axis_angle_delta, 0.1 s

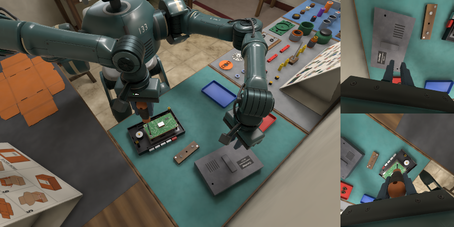R 412 -45 209, 1 -1 -100, -48 -88 1, 32. L 580 190 111, 0 0 -100, -100 -7 0, 18. Base. Camera 756 -77 676, -53 18 -83, 39 92 -5

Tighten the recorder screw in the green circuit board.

right position: 0.0 -0.1 0.0; rotation: 0.01 0.00 1.00 29.1; gripper: 0.1
left position: 0.0 0.0 0.0; rotation: 0.08 -0.86 -0.51 0.1
base: 0.0 0.0 0.0
